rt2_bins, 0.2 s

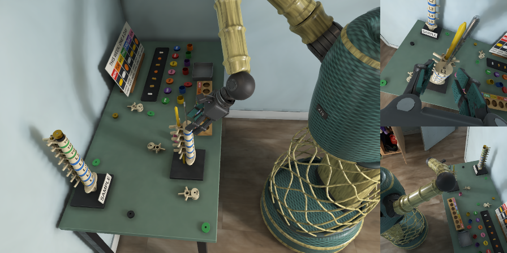R 649 -92 287, 60 -25 -76, -37 -93 1, 53. Base. Camera 800 554 1063, -13 -63 -77, -96 28 -7

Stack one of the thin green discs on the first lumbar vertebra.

0 107 121 134 129 130 119 135 128 128 128
